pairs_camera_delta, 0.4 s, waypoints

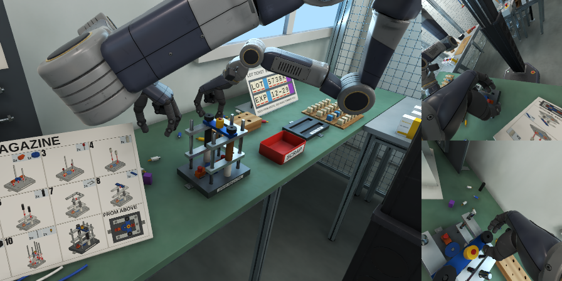R -4 -86 921, -5 86 51, -92 -24 31, 37, tips 15 21 124, 23 73 125, 6 73 125, -10 40 66, -22 40 58. L -130 -28 687, -5 85 52, -100 -9 4, 39, tips 15 -20 124, 24 -74 125, 6 -74 125, -10 -40 66, -22 -39 60. Base. Camera 608, 5 -85 -52

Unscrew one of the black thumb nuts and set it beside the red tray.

R: position x=+0 y=+2 z=+0 rotation rx=-2.3 ry=+42.6 rz=+24.6 grip=+1 thumb thumb_x=+0 thumb_y=+0 thumb_z=+0 index index_x=+0 index_y=+1 index_z=+0 middle middle_x=+0 middle_y=-1 middle_z=+1 ring ring_x=+0 ring_y=+0 ring_z=+0 little little_x=+0 little_y=+0 little_z=+1 | L: position x=-1 y=+0 z=-1 rotation rx=+0.0 ry=+0.0 rz=-0.1 grip=+1 thumb thumb_x=+0 thumb_y=+0 thumb_z=+0 index index_x=+0 index_y=+0 index_z=+0 middle middle_x=+0 middle_y=+0 middle_z=+0 ring ring_x=+0 ring_y=+0 ring_z=+0 little little_x=+0 little_y=+0 little_z=+0
